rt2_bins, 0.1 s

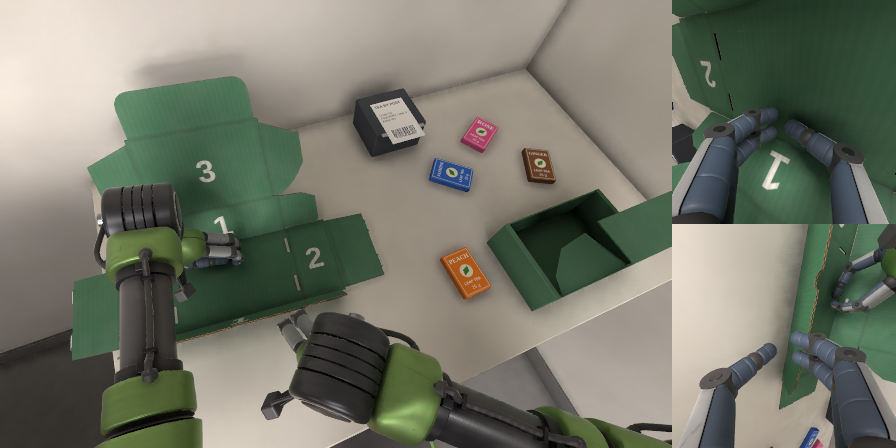R 349 74 78, 57 20 -80, 75 26 61, 16, tips 0 -17 145, 12 16 147, -12 16 147. L 532 167 20, 10 -52 -85, 7 86 -51, 8, tips 0 10 143, 12 -15 147, -12 -15 147. Base. Camera 245 84 636, 44 -19 -88, -28 -96 6

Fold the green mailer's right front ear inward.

0 126 124 125 125 136 131 222 128 128 128 128 128 128 128 128 128 128 128 128 128 128 128 162 128 128 128 128 128 128 128 128 128 128 128 128
